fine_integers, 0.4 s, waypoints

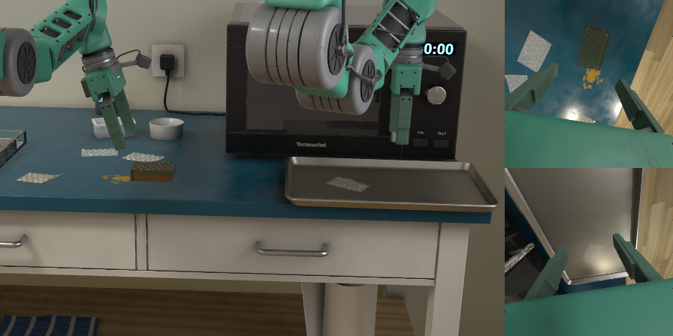R 430 -426 1013, 0 0 -100, -100 0 0, 80. L 466 103 986, 0 -29 -96, -100 0 0, 104. Camera -1122 -181 1425, 95 2 -30, 3 -100 2
42983,-42587,101318,-22207,22136,-7,8004,46640,10326,98553,20605,-20669,3101,10400

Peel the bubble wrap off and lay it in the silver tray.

42992,-42892,101916,-22260,22206,-18,10400,46563,10387,98653,20597,-20655,3075,10400
